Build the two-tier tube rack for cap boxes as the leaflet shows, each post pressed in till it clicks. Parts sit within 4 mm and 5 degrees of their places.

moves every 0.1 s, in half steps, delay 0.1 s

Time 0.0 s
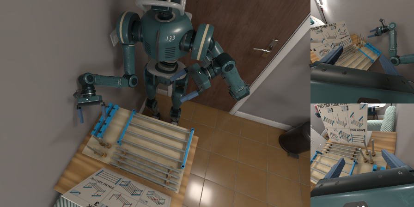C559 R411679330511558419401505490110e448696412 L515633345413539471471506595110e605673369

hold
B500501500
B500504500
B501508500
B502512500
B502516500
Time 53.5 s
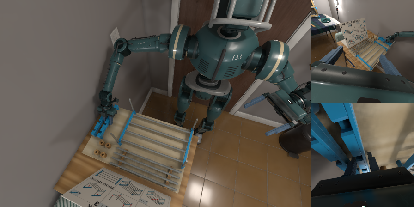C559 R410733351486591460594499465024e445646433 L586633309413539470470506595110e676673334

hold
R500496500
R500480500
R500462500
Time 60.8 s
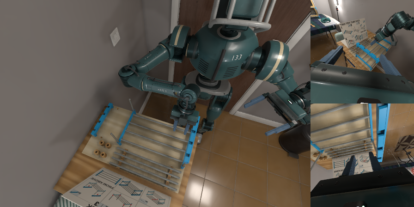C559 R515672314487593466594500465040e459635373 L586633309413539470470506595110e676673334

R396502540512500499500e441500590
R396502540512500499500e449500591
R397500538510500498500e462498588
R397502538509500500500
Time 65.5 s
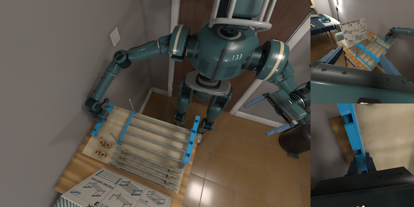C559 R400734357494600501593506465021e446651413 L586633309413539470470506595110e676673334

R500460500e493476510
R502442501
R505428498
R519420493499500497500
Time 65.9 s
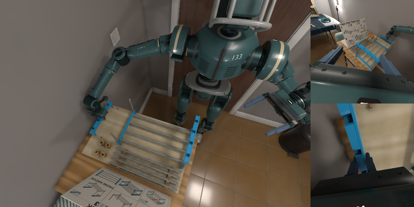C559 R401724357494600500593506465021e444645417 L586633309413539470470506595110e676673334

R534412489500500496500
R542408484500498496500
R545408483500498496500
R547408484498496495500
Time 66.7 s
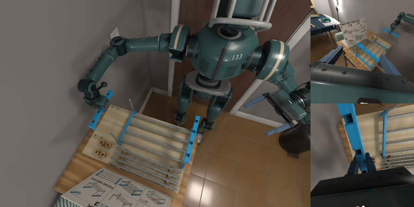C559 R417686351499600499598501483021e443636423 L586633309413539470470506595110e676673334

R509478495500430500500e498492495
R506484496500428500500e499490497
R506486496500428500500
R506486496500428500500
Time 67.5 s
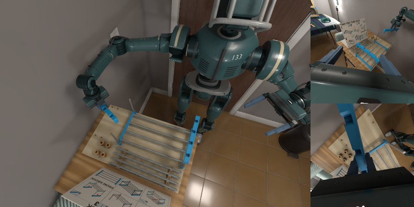C559 R421678349500600499566501575021e443634421 L586633309413539470470506595110e676673334

R504494495500428500500
R504498495500430500500
R504500495500428500500
R504504495500426500500e498494499
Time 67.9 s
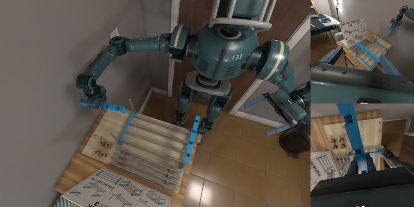C559 R422676348500600499509501600021e443634420 L586633309413539470470506595110e676673334

R503506497500428500500
R503504497500428500500
R504506495500428500500
R504506495499428502500
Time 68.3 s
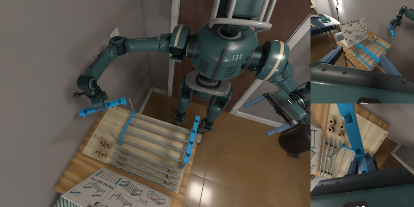C559 R423677348500600499461501592021e443634420 L586633309413539470470506595110e676673334

R504504495499430502500
R503504497500442500500
R503504497500458500500
R501502498500476500500
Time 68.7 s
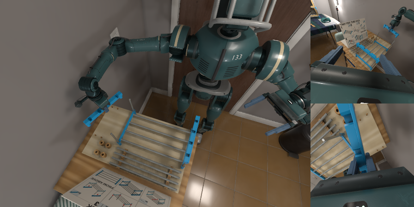C559 R424679347500600499419500559021e443635420 L586633309413539470470506595110e676673334

R500500500
hold
hold
R520500496500496500500
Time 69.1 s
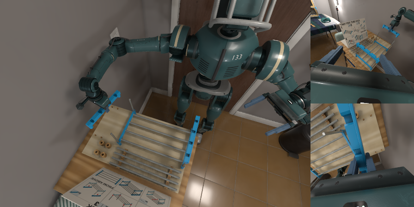C559 R424679346500600499415500553021e443635420 L586633309413539470470506595110e676673334

R539502492502490501500
R552502488502484501500
R559504487501482498500
R560504488501484498500
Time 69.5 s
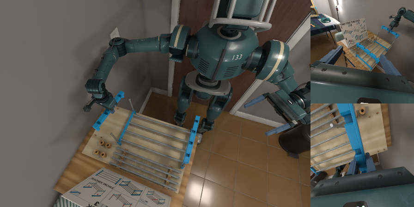C559 R433679344499600499411499545021e443635419 L586633309413539470470506595110e676673334

R556504488501484498500e500498491
R539510492500488500500e500496491
R522518495500494500500
R510520498
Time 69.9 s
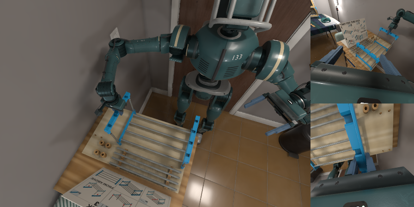C559 R443682342499600500407499536021e443635418 L586633309413539470470506595110e676673334

R503518499
R500516500
R500516500
R500518500
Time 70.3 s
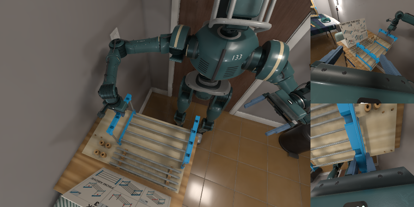C559 R444686342500600500406500535021e443636418 L586633309413539470470506595110e676673334

R500522500
R500524500
R500522500
R500512500
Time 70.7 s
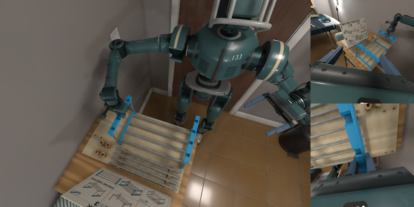C559 R444690342500600500406500535021e443637418 L586633309413539470470506595110e676673334

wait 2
R500504500500500500515
R500500500
hold
R500496500
R500482500
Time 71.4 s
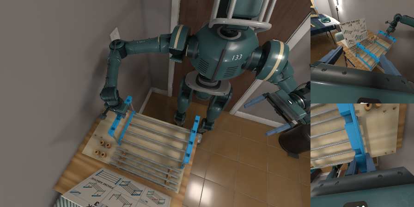C559 R444690342500600500406500535021e443637418 L586633309413539470470506595110e676673334

R500462500
R499442502
R504426502499500502500
R524428509491500509500
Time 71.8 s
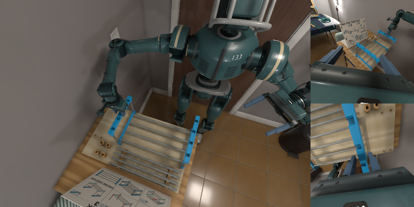C559 R444678342499600500407499535036e443635418 L586633309413539470470506595110e676673334

R548436515482500516500
R564450523474500519500
R572460526470500522500
R568466525472500522500
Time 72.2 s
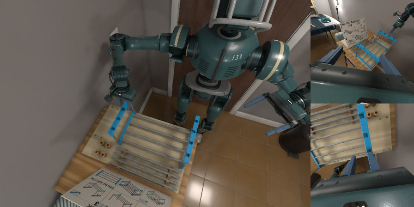C559 R457666347485597481407492536036e443632427 L586633309413539470470506595110e676673334

R561470521476500520500
R546476515481500513500
R531486510488500508500
R515494505494500504500
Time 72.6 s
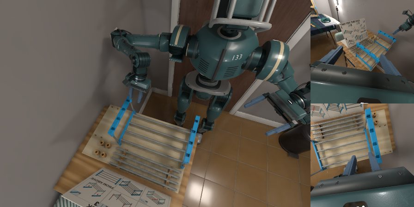C559 R467661350474591468408487538036e444631431 L586633309413539470470506595110e676673334

hold
hold
hold
hold
L498502499496502498500
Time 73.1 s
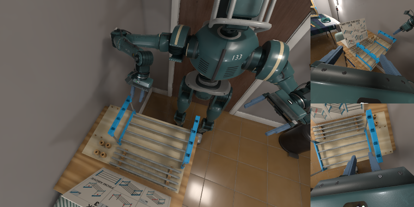C559 R468660351473590466408487538036e444631431 L586633309413539470470506595110e676673334

L494504495492506494500
L489504491486510492500
L485506489482512487500
L482510487477516483500
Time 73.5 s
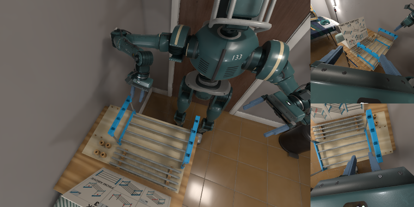C559 R468660351473590466408487538036e444631431 L584634308413541472476515596110e675672333

L479514484472520480500
L476516480467524476500
L475520478462528472500e489472471
L475524473459530470500e490468473
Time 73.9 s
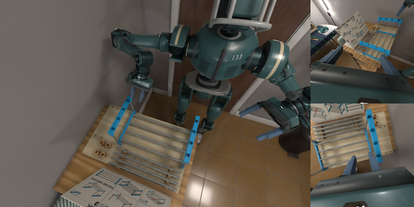C559 R468660351473590466408487538036e444631431 L579637304417550475496539592110e673668327

L477528469458532467500e490466473
R500500500 L479532468455536464500e488460473
L484536464454538461500e492456474
L488538459453540459500e494454475
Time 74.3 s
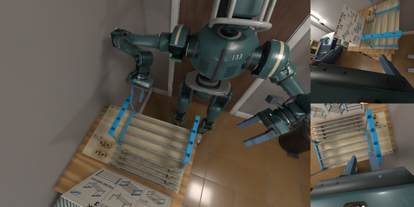C559 R468660351473590466408487538036e444631431 L574643297425563477532563571110e670660321

L496540456454542457500e495452478
L503540455456540456500e493454481
L511538452459540455500e494454484
L519536449462540454500e495454487
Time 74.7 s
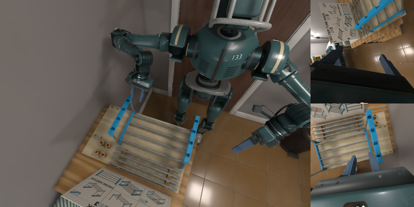C559 R468660351473590466408487538036e444631431 L573652287442577474570564532110e668650316

L526534448465538456500e500454491
L533532447470538455500e499454493
L539526449475534458500e500460496
L541520453478530461500e503462499
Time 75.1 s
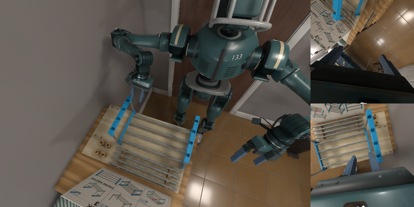C559 R468660351473590466408487538036e444631431 L581660274464587467593535491110e668637314

L542516457481528465500e504464500
L539514463485524467500e501470503
L537510468488518473500e500478500
L531506475492514479500e502482501
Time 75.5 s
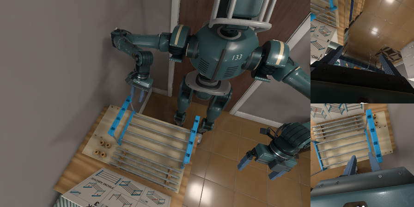C559 R468660351473590466408487538036e444631431 L589664265480590462595509470110e668631314

L524504482494510484500e500486500
L514502489496506489500
L507500494
L503500499501500498500
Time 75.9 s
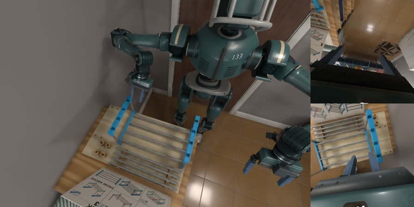C559 R468660351473590466408487538036e444630431 L593664263485590460594500465110e668629314

hold
hold
hold
B500501498
B500504494
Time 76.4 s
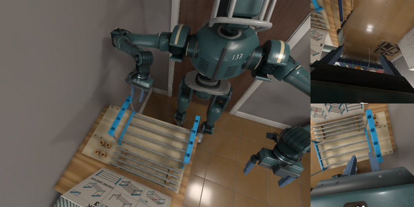C559 R468660351473590466408487538036e444630431 L593664263485591460594500465110e668629314

B499507489
B499509485
B499511481
B499514477
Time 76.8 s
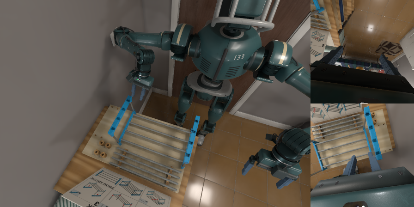C559 R469660354472590467410487541036e447630435 L591664262484591461592500462110e668629310

B499516473
B499518470
B499520466
B498523462
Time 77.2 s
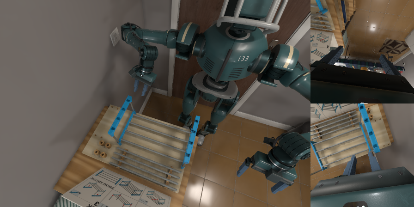C559 R471660362469590470414487549036e456630443 L585664259481591463589500454110e666629302

B498525459
B499527456
B499528454
B498530450
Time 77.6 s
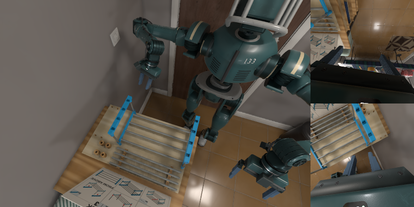C559 R477660373466590474421487560036e471630455 L575664256476591465582500443110e662629288

B498532447
B499533445
B499534443
B499536441
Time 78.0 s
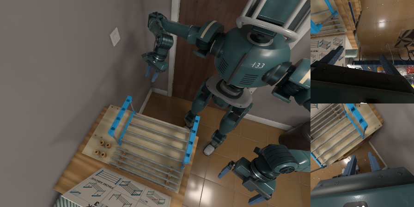C559 R486660387461590481433487573036e499630470 L562664254470591471570500429110e651629268

B498537439
B498537438
L500500500 B499538437
B499539435
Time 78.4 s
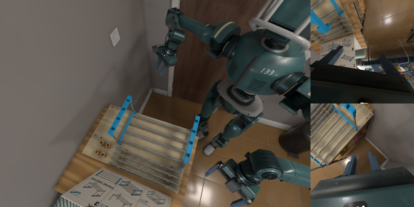C559 R499660399458590489449487585036e527630478 L547664254465591477555500416110e638629250

B499539435
B498540434
B498540434
B499539434
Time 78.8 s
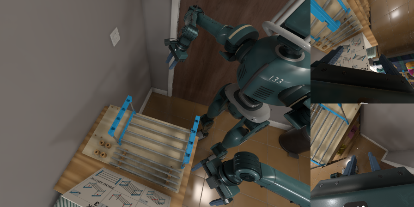C559 R512660408457590496465487593036e550630481 L534664257461591483539500408110e625629239

B499539434
B499539435
B498539437
B498538438
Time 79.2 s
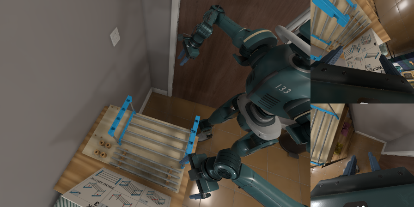C559 R532660416457590506486487598036e589630478 L519664264459591493517500402110e601629225

B498536440
B499535441
B499534443
B499533445
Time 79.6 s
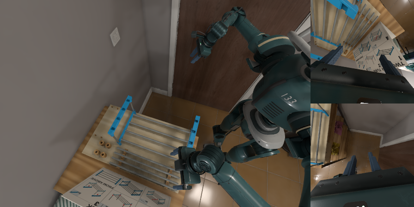C559 R548660420459590514505487599036e616630469 L508664272458591500499500400110e581629219

B498532447
B498531449
B498529452
B499527456
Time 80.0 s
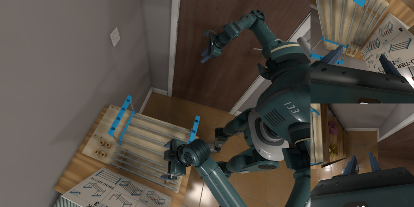C559 R561660420461590519519487597036e633630461 L500664280458591506485500401110e568629216

B499524459
B499523462
B499521466
B499518469
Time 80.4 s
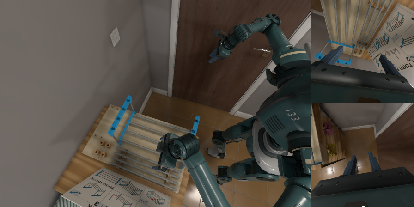C559 R572660419464590524530487594036e649630450 L495664287459591511473500404110e553629216

B498516472
B498514477
B499512481
B500509485
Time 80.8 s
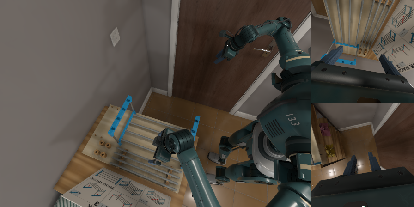C559 R580660417466590527538487592036e659630442 L492664292460591514465500406110e544629217

B500507489
B500504493
hold
hold
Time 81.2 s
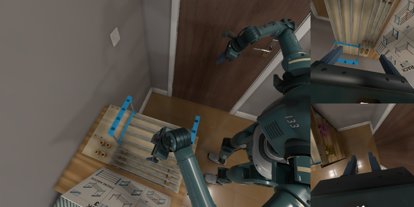C559 R582660416467590528541487590036e663630438 L490664294461591516463500407110e539629217

hold
hold
hold
L480496500504498502460
L459496499506498501460
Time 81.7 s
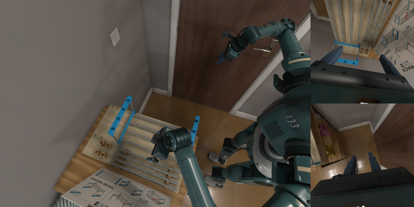C559 R582660416467590528541487590036e663630438 L490664294461591516463500407110e539629218

L445512499508496502460
L443532500510496502460
L463562503507498503460
L489590506504498502460
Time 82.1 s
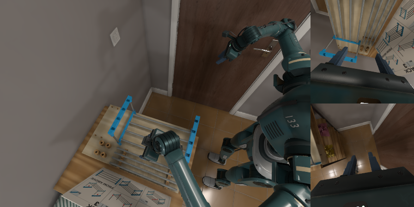C559 R582660416467590528541487590036e663630438 L479669294459589521465506406075e538633219

L503602508500500500460
L505604509499500502460
L503602508
L505596509
